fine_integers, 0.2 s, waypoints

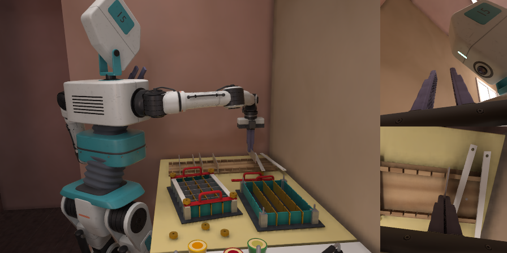R 560 -450 909, 1 0 -100, 51 -86 1, 1. L 233 -26 1329, -14 -65 74, -92 36 14, 30. Base. Camera -838 -883 1347, 85 48 -21, 48 -87 -3
56047,-44976,90861,30276,8237,115,143,23336,-2614,132947,5418,-5477,10943,3014,0,0,0

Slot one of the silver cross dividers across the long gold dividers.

52850,-46926,93595,30690,6501,118,0,23299,-2639,132954,5422,-5480,10944,3013,2,-2,-4
